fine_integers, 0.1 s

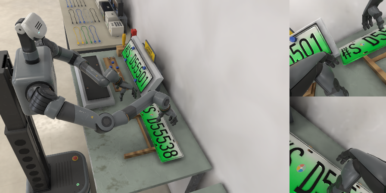R 730 -181 73, -24 0 -97, 97 4 -24, 80, tips 17 -2 123, 28 95 125, 6 95 125, -17 95 121. L 558 66 70, 2 -17 -99, -99 -16 1, 81, tips 17 2 123, 28 -95 125, 6 -95 124, -17 -95 121. Base. Camera 232 -1063 1209, 27 68 -69, 95 -28 9
73036,-18148,7294,-20450,-21396,2485,8008,1679,-169,12334,2796,9477,12475,560,9503,12460,-1694,9539,12117,55818,6624,7001,22975,-19618,1878,8084,1657,218,12349,2799,-9519,12495,560,-9513,12446,-1692,-9524,12108,0,0,0

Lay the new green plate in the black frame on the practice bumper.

73054,-18148,6573,-20451,-21398,2487,8015,1742,-173,12336,2805,9467,12476,560,9513,12477,-1647,9526,12117,55809,6666,7013,22976,-19615,1884,8104,1651,188,12352,2800,-9461,12467,560,-9508,12451,-1736,-9502,12111,0,0,-1
